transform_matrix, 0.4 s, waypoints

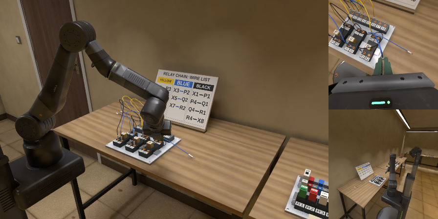R 372 -418 132, 49 28 -82, 50 -87 0, 5. Base. Camera -372 -1022 677, 73 56 -39, 59 -80 -5
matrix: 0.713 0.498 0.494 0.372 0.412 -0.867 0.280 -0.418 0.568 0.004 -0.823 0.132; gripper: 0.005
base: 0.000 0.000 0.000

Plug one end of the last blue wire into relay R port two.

matrix: 0.695 0.498 0.519 0.367 0.398 -0.867 0.300 -0.345 0.599 -0.002 -0.801 0.091; gripper: 0.000
